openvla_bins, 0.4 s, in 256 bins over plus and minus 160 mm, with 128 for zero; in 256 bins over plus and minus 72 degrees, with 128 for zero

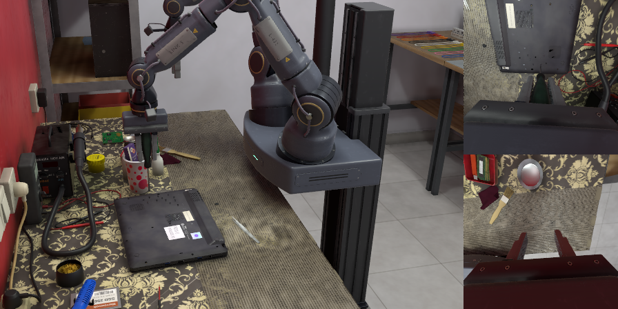R -190 -281 1888, -1 91 40, -24 -39 89, 50. L -223 3 1454, -1 91 41, -97 9 -22, 26. Base. Camera 747, 1 -91 -41

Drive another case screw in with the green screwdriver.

128 128 128 128 128 128 117 127 131 130 128 128 128 0 128 128 128
